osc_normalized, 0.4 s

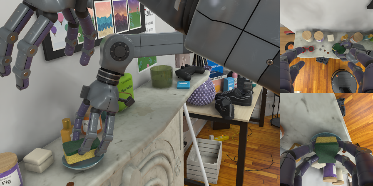R 705 328 52, 25 34 -91, -83 56 -2, 47, tips 22 -32 176, 22 34 177, -22 33 177, -22 -33 176. L 648 448 311, 44 0 -90, 0 -100 0, 132, tips 22 76 176, 22 -76 176, -22 -75 176, -22 75 176. Camera 251 774 417, 49 -80 -35, -86 -50 -7

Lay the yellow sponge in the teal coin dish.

[0.000, -0.002, -0.008, 0.000, 0.000, 0.000, 0.58, 0.000, 0.000, 0.000, 0.000, 0.000, 0.000, 0.000, 0.000, 0.000, 0.000, 0.000, 0.000, 0.000, 0.000, 0.000, 0.000, 0.000, 0.000, -0.75, 0.000, 0.000, 0.000, 0.000, 0.000, 0.000, 0.000, 0.000, 0.000, 0.000, 0.000, 0.000]
